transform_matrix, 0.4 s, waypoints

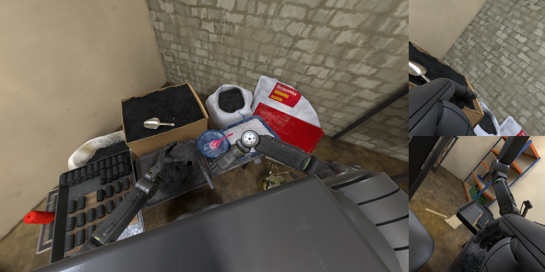R 290 -150 251, -7 24 -97, -26 94 25, 53, tips 13 7 105, 18 72 106, 3 72 105, -10 73 102, -23 75 91. L 435 9 279, 18 -98 -11, -98 -18 -6, 81, tips 13 10 103, 18 -89 104, 3 -90 105, -11 -90 102, -24 -88 86. Base. Camera 119 -21 852, 53 -16 -84, -29 -96 0
right matrix: -0.965 -0.255 -0.066 0.290 -0.264 0.935 0.237 -0.150 0.002 0.246 -0.969 0.251; gripper: 0.053; thumb: 0.013 0.007 0.105; index: 0.018 0.072 0.106; middle: 0.003 0.072 0.105; ring: -0.010 0.073 0.102; little: -0.023 0.075 0.091
left matrix: -0.038 -0.983 0.182 0.435 -0.121 -0.176 -0.977 0.009 0.992 -0.059 -0.112 0.279; gripper: 0.081; thumb: 0.013 0.010 0.103; index: 0.018 -0.089 0.104; middle: 0.003 -0.090 0.105; ring: -0.011 -0.090 0.102; little: -0.024 -0.088 0.086
base: 0.000 0.000 0.000

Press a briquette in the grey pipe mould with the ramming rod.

right matrix: -0.885 -0.455 -0.102 0.282 -0.466 0.849 0.248 -0.134 -0.026 0.267 -0.963 0.251; thumb: 0.013 0.006 0.105; ring: -0.010 0.072 0.102; little: -0.023 0.075 0.092
left matrix: -0.038 -0.983 0.182 0.436 -0.121 -0.176 -0.977 0.010 0.992 -0.059 -0.112 0.276
